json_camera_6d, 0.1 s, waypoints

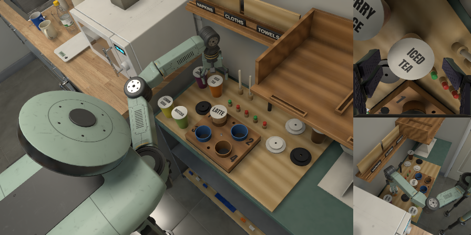R 183 -187 1344, 21 57 79, 98 -8 -19, 92. Base. Camera 1128, -21 -57 -79
{"arm": {"position": [0.183, -0.187, 1.344], "rotation": [0.044, -0.816, 0.576, 0.977, -0.084, -0.194], "gripper": 0.092}, "base": [0.000, 0.000, 0.000]}

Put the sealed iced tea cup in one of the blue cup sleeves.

{"arm": {"position": [0.185, -0.176, 1.357], "rotation": [0.044, -0.817, 0.575, 0.977, -0.085, -0.195], "gripper": 0.092}, "base": [-0.001, 0.000, 0.000]}
